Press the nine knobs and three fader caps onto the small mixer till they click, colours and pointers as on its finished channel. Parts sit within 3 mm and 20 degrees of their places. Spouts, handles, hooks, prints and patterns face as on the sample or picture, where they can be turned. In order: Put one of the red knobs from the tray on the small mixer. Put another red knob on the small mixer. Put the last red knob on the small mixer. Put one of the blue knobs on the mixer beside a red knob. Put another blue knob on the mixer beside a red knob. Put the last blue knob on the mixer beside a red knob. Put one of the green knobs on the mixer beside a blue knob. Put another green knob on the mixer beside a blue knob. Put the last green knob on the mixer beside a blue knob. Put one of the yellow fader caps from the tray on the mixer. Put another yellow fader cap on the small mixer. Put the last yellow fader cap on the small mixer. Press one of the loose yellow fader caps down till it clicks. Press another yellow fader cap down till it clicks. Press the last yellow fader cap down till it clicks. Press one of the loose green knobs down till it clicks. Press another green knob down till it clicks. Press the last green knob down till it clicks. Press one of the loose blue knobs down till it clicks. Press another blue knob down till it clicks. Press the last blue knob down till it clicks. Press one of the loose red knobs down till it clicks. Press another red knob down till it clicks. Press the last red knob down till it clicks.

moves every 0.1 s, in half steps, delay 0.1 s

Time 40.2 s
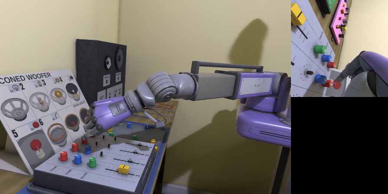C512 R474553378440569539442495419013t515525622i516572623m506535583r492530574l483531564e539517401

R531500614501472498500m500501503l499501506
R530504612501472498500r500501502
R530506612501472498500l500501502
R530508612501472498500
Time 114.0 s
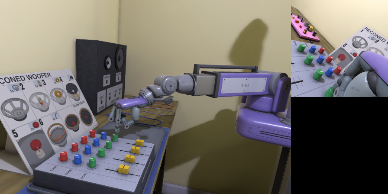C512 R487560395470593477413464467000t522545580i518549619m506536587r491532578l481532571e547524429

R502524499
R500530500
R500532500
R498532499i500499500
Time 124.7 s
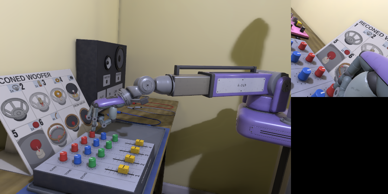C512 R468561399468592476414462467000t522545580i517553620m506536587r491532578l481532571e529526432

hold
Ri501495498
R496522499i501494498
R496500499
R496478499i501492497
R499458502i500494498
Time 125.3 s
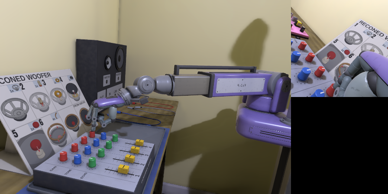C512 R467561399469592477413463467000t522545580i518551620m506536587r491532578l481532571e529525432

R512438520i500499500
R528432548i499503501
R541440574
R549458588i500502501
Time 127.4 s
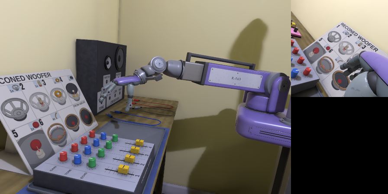C512 R480545423471593477413464467093t515491622i521603619m504601623r487600621l471597601e542511453

hold
hold
hold
hold
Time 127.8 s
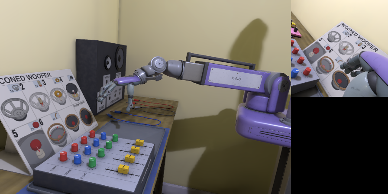C512 R480545423471593477413464467093t515490622i521603619m504605623r487606620l472602598e542511453

hold
hold
hold
hold
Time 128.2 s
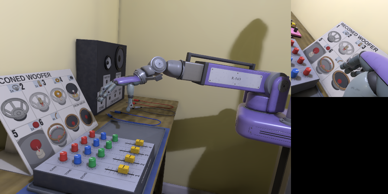C512 R480545423471593477413464467093t515490622i521603619m504605623r487606620l472602598e542511453

hold
hold
hold
hold
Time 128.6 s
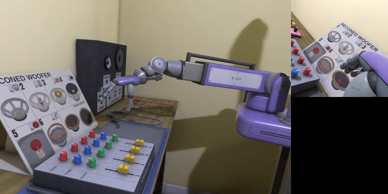C512 R480545423471593477413464467093t515490622i521603619m504605623r487606620l472602598e542511453

done
